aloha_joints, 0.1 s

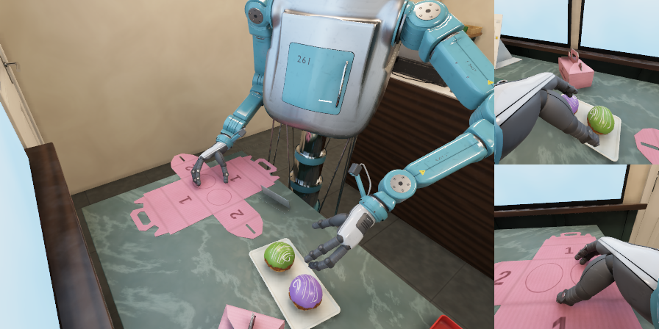R joints -23 4 -3 103 -13 -19 73, 382 -215 19, 53 47 -70, 73 -68 9, 77, tips 16 1 125, 21 93 125, 4 93 125. L joints 52 51 -86 89 3 -14 126, 527 186 109, 18 -69 -70, -97 -23 -2, 94, tips 15 9 124, 21 -99 126, 4 -102 125. Torso joints 457. Base. Camera 991 259 641, -71 -40 -58, -51 86 3
[0.909, 0.889, -1.506, 1.558, 0.057, -0.241, 2.192, 0.98, 0.015, 0.009, 0.124, 0.021, -0.099, 0.126, 0.004, -0.102, 0.125, -0.405, 0.070, -0.049, 1.802, -0.230, -0.328, 1.273, 0.80, 0.016, 0.001, 0.125, 0.021, 0.093, 0.125, 0.004, 0.093, 0.125, 0.457, 0.000, 0.000, 0.000]

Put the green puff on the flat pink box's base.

[0.920, 0.882, -1.523, 1.551, 0.075, -0.249, 2.194, 0.99, 0.015, 0.008, 0.125, 0.021, -0.103, 0.126, 0.004, -0.102, 0.125, -0.415, 0.065, -0.047, 1.799, -0.239, -0.321, 1.269, 0.86, 0.009, -0.004, 0.123, 0.021, 0.093, 0.125, 0.003, 0.092, 0.125, 0.456, 0.000, 0.000, 0.000]
